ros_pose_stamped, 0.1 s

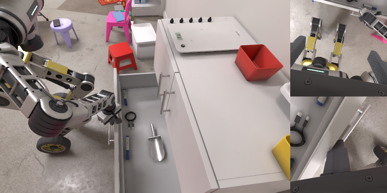R 347 -250 154, -1 0 -100, -71 -70 1, 0. L 337 -53 800, 0 0 -100, 0 -100 0, 110. Camera 446 -702 942, 9 61 -79, 99 -12 3
right_pose: {position: {x: 0.3469, y: -0.2499, z: 0.1542}, orientation: {x: 0.923, y: -0.385, z: -0.004, w: 0.004}}
right_gripper: {position: 0.0000}
left_pose: {position: {x: 0.3373, y: -0.0526, z: 0.7999}, orientation: {x: 1.000, y: 0.001, z: 0.001, w: 0.001}}
left_gripper: {position: 0.1100}

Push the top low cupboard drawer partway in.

right_pose: {position: {x: 0.3547, y: -0.2501, z: 0.1552}, orientation: {x: 0.923, y: -0.385, z: 0.001, w: 0.001}}
left_pose: {position: {x: 0.3377, y: -0.0526, z: 0.7998}, orientation: {x: 1.000, y: 0.001, z: 0.000, w: 0.001}}
